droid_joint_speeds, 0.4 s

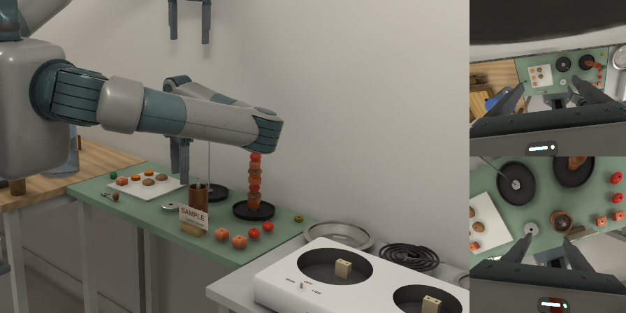R joints 72 31 -79 119 -103 99 -66, 501 -105 136, 1 0 -100, -48 -88 0, 83. L joints 124 4 -118 45 130 -98 36, 723 67 499, 0 0 -100, 0 -100 0, 128. Torso joints 808. Camera -659 -1256 746, 73 60 -32, 64 -77 2

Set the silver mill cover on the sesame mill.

[-0.15, -0.27, -0.15, -0.41, -0.26, -0.17, -0.08, 0.36, 0.01, 0.00, 0.00, 0.01, 0.00, 0.00, 0.01, 0.00, 0.000]
